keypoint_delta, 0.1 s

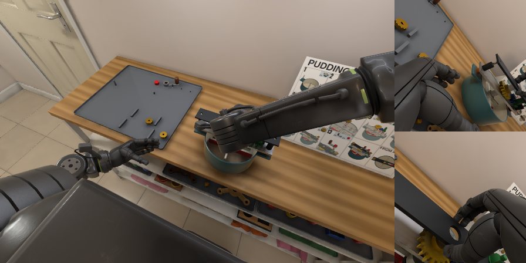R 120 419 329, 14 96 23, 41 -27 87, 35, tips 12 15 104, 19 61 105, 5 63 105, -8 36 47, -18 35 42. L -139 460 260, 99 3 -12, -10 -36 -93, 81, tips 13 10 103, 18 -89 104, 3 -90 105, -11 -90 102, -24 -88 86. Base. Camera 586, 0 81 59, 100 0 0

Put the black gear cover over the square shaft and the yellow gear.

R500503500507495514495503488t502525494i499488497m500484493r500499500l500500500 L500500500500500500500500500 B500500500
